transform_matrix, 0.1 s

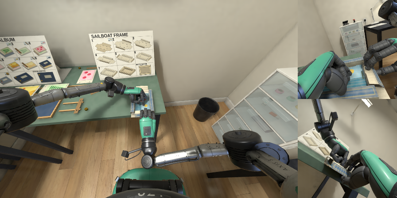R 433 35 13, 88 8 -48, 48 4 88, 22, tips 15 29 125, 21 65 125, 4 66 125, -12 62 122, -28 63 109. L 507 41 13, -30 -45 -84, -31 88 -36, 0, tips 21 -44 80, 17 -46 124, 6 -44 74, -10 -40 66, -22 -39 60. Base. Head 1 41. Camera 152 2 491, 64 1 -77, 1 -100 0
right matrix: -0.085 0.476 0.875 0.433 0.996 0.038 0.076 0.035 0.003 0.879 -0.478 0.013; gripper: 0.022; thumb: 0.015 0.029 0.125; index: 0.021 0.065 0.125; middle: 0.004 0.066 0.125; ring: -0.012 0.062 0.122; little: -0.028 0.063 0.109
left matrix: -0.902 -0.312 -0.299 0.507 -0.154 0.879 -0.452 0.041 0.404 -0.362 -0.840 0.013; gripper: 0.000; thumb: 0.021 -0.044 0.080; index: 0.017 -0.046 0.124; middle: 0.006 -0.044 0.074; ring: -0.010 -0.040 0.066; little: -0.022 -0.039 0.060
base: 0.000 0.000 0.000
head: 0.013 0.716

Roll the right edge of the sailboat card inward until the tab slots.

right matrix: -0.085 0.478 0.874 0.436 0.996 0.037 0.077 0.035 0.004 0.877 -0.480 0.016; gripper: 0.004; thumb: 0.017 0.050 0.117; index: 0.020 0.054 0.122; middle: 0.004 0.060 0.123; ring: -0.012 0.060 0.121
left matrix: -0.899 -0.314 -0.306 0.504 -0.160 0.885 -0.436 0.041 0.408 -0.343 -0.846 -0.006; thumb: 0.021 -0.045 0.080; index: 0.016 -0.052 0.126; middle: 0.006 -0.044 0.075; little: -0.023 -0.039 0.059
head: 0.015 0.716
